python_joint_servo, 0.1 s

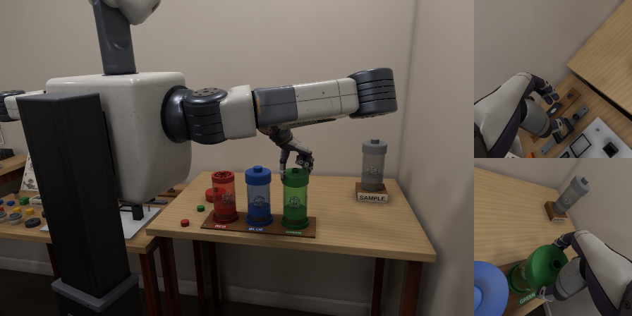R joints 101 61 -117 131 46 -83 109, 469 -268 1011, 1 1 -100, 86 -51 0, 81, tips 15 1 124, 23 96 125, 6 97 125, -10 43 56, -22 41 51. L joints 119 91 -115 125 69 -62 39, 466 390 1093, 1 0 -100, -100 0 -1, 32, tips 15 -24 124, 24 -70 125, 6 -70 125, -10 -40 66, -22 -39 60. Torso joints 771. Base. Camera -494 -608 1391, 83 48 -30, 48 -87 -5
right.servo_j([1.761, 1.056, -2.034, 2.294, 0.804, -1.455, 1.907])
right.gripper.move(0.081)
right.move_thumb(0.015, 0.001, 0.124)
right.move_index(0.023, 0.096, 0.125)
right.move_middle(0.006, 0.097, 0.125)
right.move_ring(-0.010, 0.043, 0.056)
right.move_little(-0.022, 0.041, 0.051)
left.servo_j([2.070, 1.594, -2.015, 2.178, 1.201, -1.086, 0.673])
left.gripper.move(0.032)
left.move_thumb(0.015, -0.024, 0.124)
left.move_index(0.024, -0.070, 0.125)
left.move_middle(0.006, -0.070, 0.125)
left.move_ring(-0.010, -0.040, 0.066)
left.move_little(-0.022, -0.039, 0.060)
torso.move(0.771)
base.move(0.000, 0.000, 0.000)

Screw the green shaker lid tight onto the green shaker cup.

right.servo_j([1.690, 0.868, -1.959, 2.162, 1.014, -1.751, 2.371])
right.gripper.move(0.066)
right.move_thumb(0.019, 0.036, 0.121)
right.move_index(0.021, 0.078, 0.126)
right.move_middle(0.006, 0.079, 0.124)
right.move_little(-0.021, 0.041, 0.051)
left.servo_j([2.068, 1.590, -2.018, 2.176, 1.198, -1.081, 0.676])
left.gripper.move(0.031)
left.move_middle(0.006, -0.071, 0.125)
left.move_little(-0.021, -0.039, 0.060)
torso.move(0.773)
